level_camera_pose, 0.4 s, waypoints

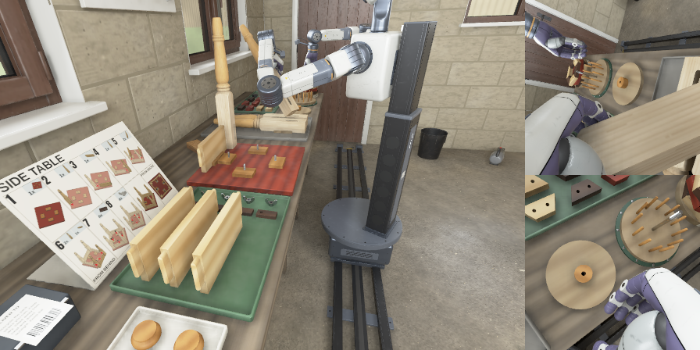R 277 288 1803, 2 84 -54, -15 54 83, 33, tips 15 23 124, 21 71 126, 4 71 125, -13 71 122, -28 73 109. L 43 244 1516, -30 92 27, -71 -3 -70, 54, tips 16 -11 124, 20 -80 125, 3 -80 125, -12 -80 121, -28 -78 109. Base. Camera 1284, -2 47 88, 100 3 0
R569572701502584446485554583033t500500500i500500500m500500500r500500500l500500500 L511561629470592527429497430054t500500500i500500500m500500500r500500500l500500500 B500500500

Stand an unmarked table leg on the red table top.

L507554626454578543421486440039t500465491i500517497m501511498r500504500
